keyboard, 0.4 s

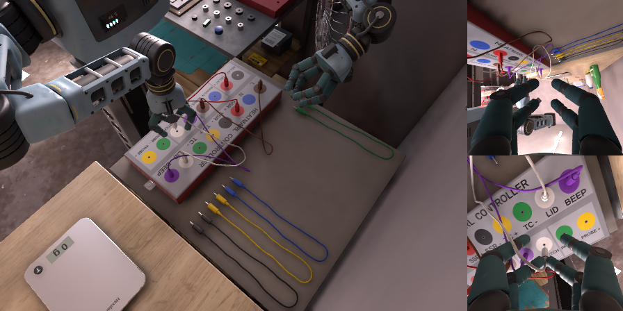R -177 651 461, -1 100 -5, -94 -3 -34, 44, tips 19 -30 131, 19 30 131, -19 8 126, -19 -8 126. L 125 572 481, -75 50 -43, 42 -15 -90, 18, tips 19 17 131, 19 -17 131, -19 -17 131, -19 17 131. Base. Camera 751, -3 87 49, 100 4 0

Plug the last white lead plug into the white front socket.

R> d2 f7 x1
